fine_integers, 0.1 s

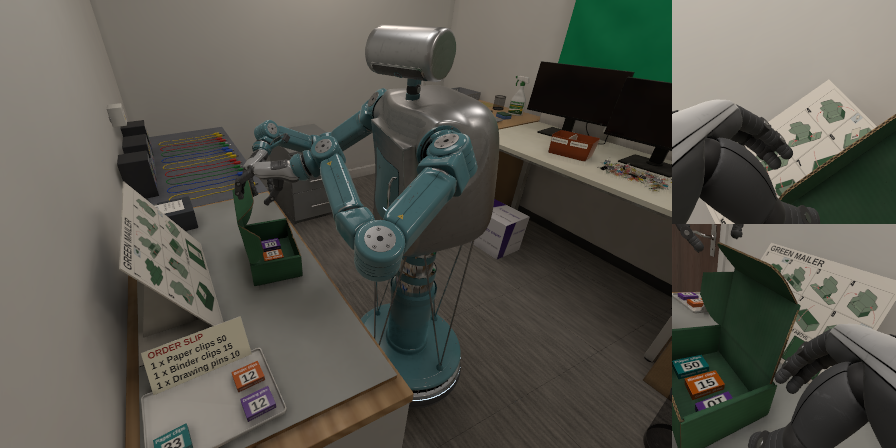R 512 -151 962, -17 48 -86, 77 61 19, 52, tips 15 13 124, 21 80 126, 4 80 125. L 527 106 1072, 48 -21 -85, -87 -2 -48, 52, tips 15 -13 125, 21 -80 125, 4 -80 126. Base. Camera 486 932 1493, -17 -83 -54, -98 21 -1
51244,-15074,96239,-11279,-24725,-5411,5190,1491,1295,12426,2125,7981,12571,435,7989,12539,52655,10572,107224,-19781,20395,-7409,5210,1512,-1319,12451,2116,-8009,12541,386,-8049,12561,0,0,0

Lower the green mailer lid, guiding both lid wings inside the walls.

54897,-14808,97315,-11309,-23810,-4582,5269,1486,1259,12459,2181,7953,12527,437,8001,12539,53354,12806,106549,-19957,22249,-7298,5191,1524,-1292,12449,2075,-8026,12540,390,-8074,12555,-9,21,-1
